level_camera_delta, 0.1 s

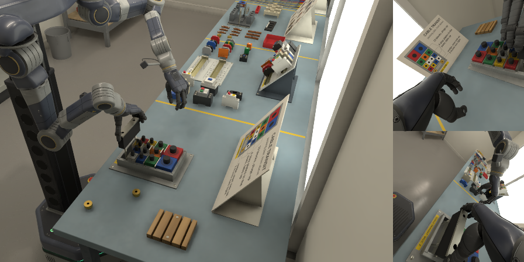R -213 816 996, 8 100 -3, 37 0 93, 96, tips 15 -18 120, 21 114 120, 5 112 123, -12 106 122, -28 103 103. L -50 829 1185, -1 100 -1, -65 0 76, 36, tips 14 -22 124, 24 -72 126, 6 -72 126, -10 -40 66, -21 -39 59. Base. Camera 960, 3 63 77, 100 -5 0

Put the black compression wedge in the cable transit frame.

R498505506500496499500t498509502i499485505m500490501r500500500l500502500 L500500500500500500501t500500500i500500500m500500500r500500500l500500500 B500500500
